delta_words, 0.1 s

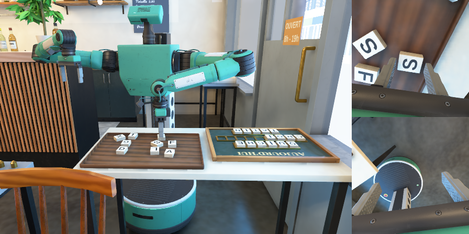R -534 175 1215, 0 100 0, -90 0 43, 110. L -71 391 1020, 0 100 -1, -10 1 99, 51. Base. Camera 429, 0 30 95, 100 1 0

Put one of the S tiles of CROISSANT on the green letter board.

R right 0 L down 10 tipaway 0 B500500500
